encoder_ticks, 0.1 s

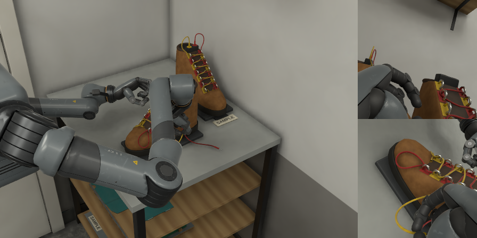R joints 46 44 -47 103 64 -76 -46, 592 -103 113, 33 -29 -90, -7 94 -33, 0, tips 16 38 107, 24 52 109, 6 44 68, -13 40 60. L joints 6 37 -32 101 21 9 65, 607 100 147, 39 -87 -31, -82 -18 -55, 3, tips 17 -32 108, 25 -60 109, 6 -43 74, -13 -40 66. Torso joints 664. Base. Camera -100 -944 951, 51 64 -58, 78 -62 0
2575,2546,1515,3224,2777,1181,1523,0,16,38,107,24,52,109,6,44,68,-13,40,60,2121,2466,1686,3196,2284,2152,2786,3,17,-32,108,25,-60,109,6,-43,74,-13,-40,66,664,0,0,2048

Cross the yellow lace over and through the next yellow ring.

2647,2532,1497,3188,2872,1099,1357,0,18,41,106,24,48,107,6,44,68,-13,40,60,2121,2466,1686,3196,2284,2152,2787,3,17,-32,108,25,-60,109,6,-43,74,-13,-40,67,664,0,0,2048
